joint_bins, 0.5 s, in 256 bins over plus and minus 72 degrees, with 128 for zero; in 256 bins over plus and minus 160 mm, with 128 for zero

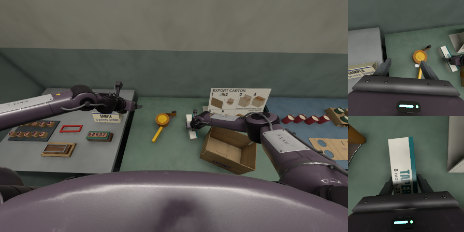R joints 57 18 -112 55 -27 -20 -61, 556 -127 23, 37 4 -93, 11 -99 0, 61. L joints 89 71 -111 118 -35 -26 -72, 531 244 321, 59 -16 -79, -26 -97 0, 81. Torso joints 909. Base. Camera 126 3 846, 54 1 -84, 2 -100 0

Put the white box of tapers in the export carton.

128 128 128 129 129 127 128 120 128 128 128 128 128 128 128 187 128 128 128 128
